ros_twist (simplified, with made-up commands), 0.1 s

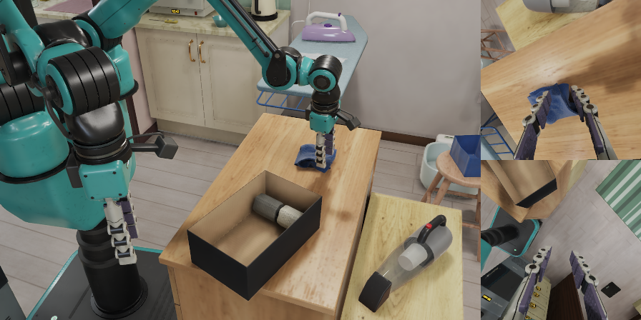R 390 -440 257, 0 1 -100, 35 -94 -1, 40. L 660 131 55, 6 17 -98, -31 -93 -18, 42. Camera 670 -848 715, -20 80 -57, 98 22 -4

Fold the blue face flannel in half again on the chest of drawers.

right_twist: {linear: {x: 0.000, y: 0.000, z: 0.000}, angular: {x: 0.00, y: 0.00, z: 0.00}}
right_gripper: {position: 0.040}
left_twist: {linear: {x: 0.000, y: 0.002, z: -0.074}, angular: {x: 0.02, y: 0.02, z: -0.03}}
left_gripper: {position: 0.039}
